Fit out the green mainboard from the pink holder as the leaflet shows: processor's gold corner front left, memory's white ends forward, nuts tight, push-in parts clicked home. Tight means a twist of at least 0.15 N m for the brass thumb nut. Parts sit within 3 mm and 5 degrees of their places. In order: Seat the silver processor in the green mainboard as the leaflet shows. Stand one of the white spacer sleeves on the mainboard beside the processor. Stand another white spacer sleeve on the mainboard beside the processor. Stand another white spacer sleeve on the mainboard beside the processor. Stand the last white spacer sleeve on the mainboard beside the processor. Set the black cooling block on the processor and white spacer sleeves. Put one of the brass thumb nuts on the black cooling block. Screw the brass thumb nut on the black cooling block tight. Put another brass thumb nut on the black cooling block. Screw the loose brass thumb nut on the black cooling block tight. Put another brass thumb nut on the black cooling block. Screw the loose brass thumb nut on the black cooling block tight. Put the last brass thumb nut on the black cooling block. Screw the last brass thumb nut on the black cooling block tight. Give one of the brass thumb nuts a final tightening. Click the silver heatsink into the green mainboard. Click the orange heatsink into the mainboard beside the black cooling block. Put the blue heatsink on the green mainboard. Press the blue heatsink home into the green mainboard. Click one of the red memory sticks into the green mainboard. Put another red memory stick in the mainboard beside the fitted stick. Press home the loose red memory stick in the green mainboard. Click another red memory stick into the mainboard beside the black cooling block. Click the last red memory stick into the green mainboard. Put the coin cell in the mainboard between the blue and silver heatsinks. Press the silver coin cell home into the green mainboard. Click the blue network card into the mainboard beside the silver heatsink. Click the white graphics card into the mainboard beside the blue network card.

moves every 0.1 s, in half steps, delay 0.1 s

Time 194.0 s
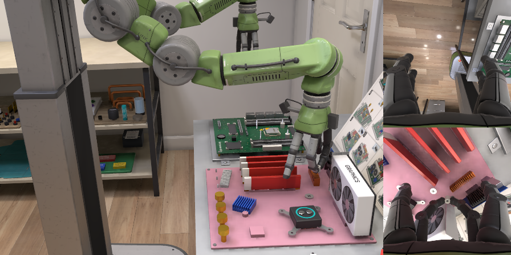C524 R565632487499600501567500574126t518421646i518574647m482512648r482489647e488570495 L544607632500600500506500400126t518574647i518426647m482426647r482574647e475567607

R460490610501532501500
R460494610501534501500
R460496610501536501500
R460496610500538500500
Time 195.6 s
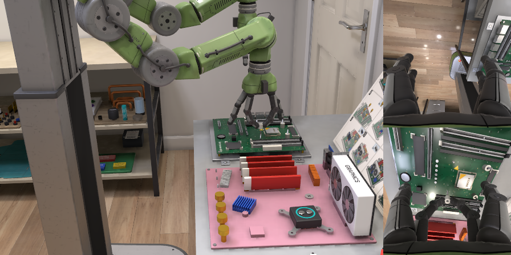C524 R543633550500600502598500518126t518421646i518574647m482512648r482489647e474577515 L544607632500600500506500400126t518574647i518426647m482426647r482574647e475567607

hold
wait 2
R499508499500502500500
R499516499
R499526499
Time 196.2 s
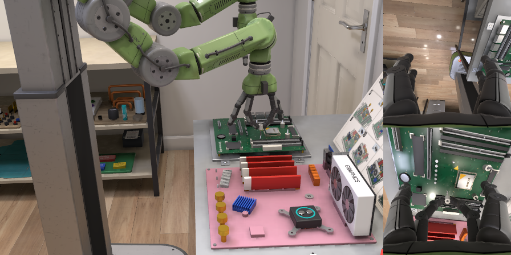C524 R543635550500600502598500517126t518421646i518574647m482512648r482489647e474578515 L544607632500600500506500400126t518574647i518426647m482426647r482574647e475567607

R499530499
R497532497
R497526497
R499514499
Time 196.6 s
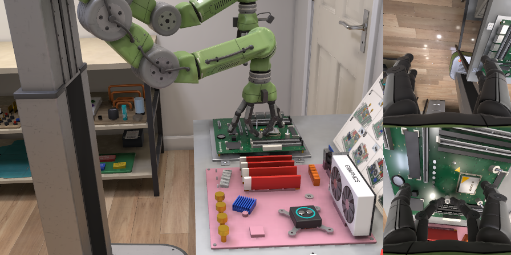C524 R543640550499600502598500517126t518421646i518574647m482512648r482489647e474578515 L544607632500600500506500400126t518574647i518426647m482426647r482574647e475567607

R497504500
hold
hold
Rm500505500r500495500
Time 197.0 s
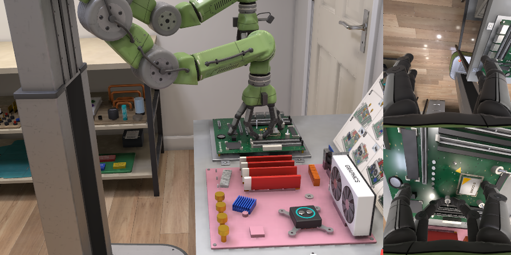C524 R543642550500600502598500517126t518421646i518574647m482512648r482489647e474579514 L544607632500600500506500400126t518574647i518426647m482426647r482574647e475567607

hold
Rm500504499r500496499
Ri500500499m500505500r500494500
Ri500501499m500503500r500497500
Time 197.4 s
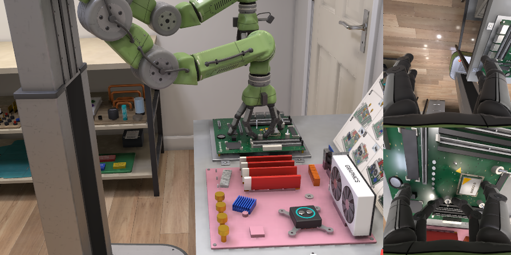C524 R543642550500600502598500517126t518421646i518574647m482517647r482484647e474579514 L544607632500600500506500400126t518574647i518426647m482426647r482574647e475567607

Rr500498501
Ri500500501
Ri500499501
hold
Rr500500499
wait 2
R499482499t500502500r500499500
R500464497
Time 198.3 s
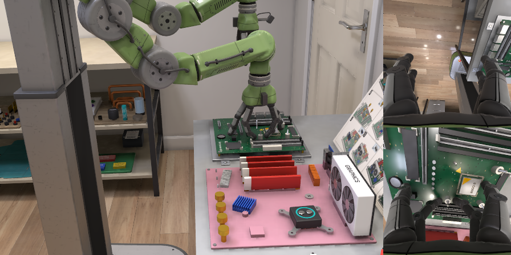C524 R543642550500600502598500517126t518421646i518575647m482519647r482482647e474579514 L544607632500600500506500400126t518574647i518426647m482426647r482574647e475567607

R503456492
R507462480
R517472457497500500500
R531480433
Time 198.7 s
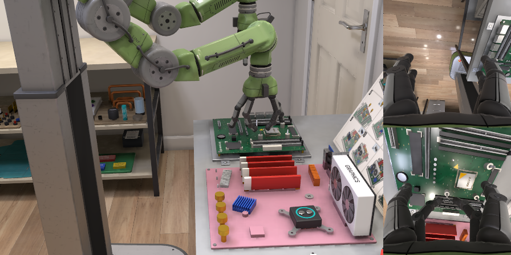C524 R544634549500600502598500517126t518423646i518574647m482519647r482481647e474578514 L544607632500600500506500400126t518574647i518426647m482426647r482574647e475567607

R542488415497502500500
R548488407
R549488403497502500500
R547486403497502500500
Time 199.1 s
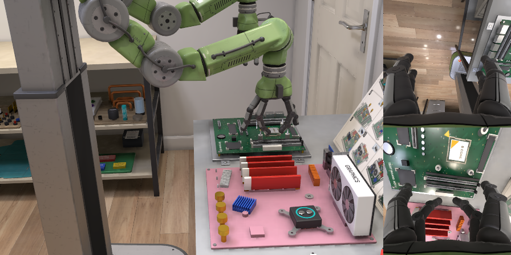C524 R552631533500600501599500517126t518423646i518574647m482519647r482481647e478576510 L544607632500600500506500400126t518574647i518426647m482426647r482574647e475567607

R547486403496502498500
R547486403496504498500
R547486403
R548486404497502500500
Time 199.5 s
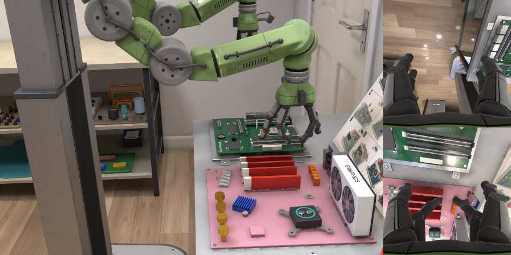C524 R563628510500600499599500514126t518423646i518574647m482519647r482481647e488572503 L544607632500600500506500400126t518574647i518426647m482426647r482574647e475567607

R548492404496502498500
R546496409
R537508422
R528522442499502499500
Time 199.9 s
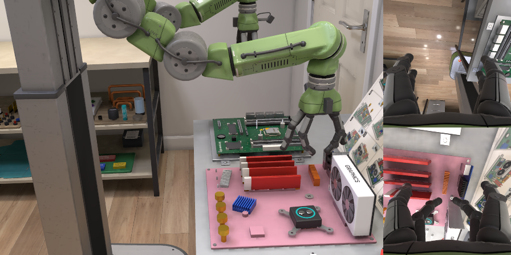C524 R572627493500600498599500513126t518423646i518574647m482519647r482481647e495568498 L544607632500600500506500400126t518574647i518426647m482426647r482574647e475567607

R516538467
R506544486
R499540499
R496528501
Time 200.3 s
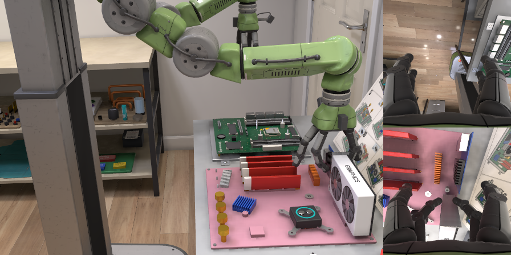C524 R577634484500600497599501513126t518423646i518574647m482519647r482481647e500566494 L544607632500600500506500400126t518574647i518426647m482426647r482574647e474567607

R496514501
hold
hold
hold
